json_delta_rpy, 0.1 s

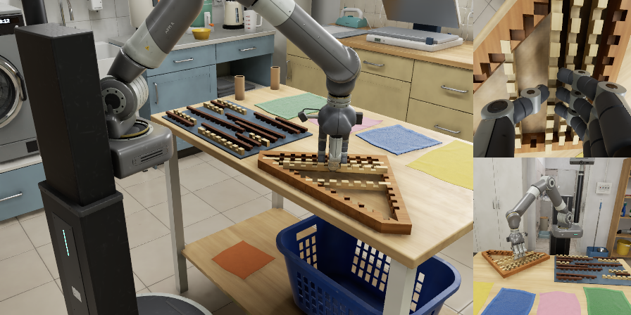R 446 -418 57, 7 7 -99, 81 58 10, 8, tips 0 -16 175, 30 15 178, 0 15 178, -30 15 178. Base. Camera -572 -1050 612, 65 64 -42, 70 -72 -2

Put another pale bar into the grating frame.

{"arm": {"position": {"x": -0.2, "y": -0.8, "z": -1.5}, "rotation": {"roll": -0.3, "pitch": -0.3, "yaw": -0.1}, "grip": 0.00}}
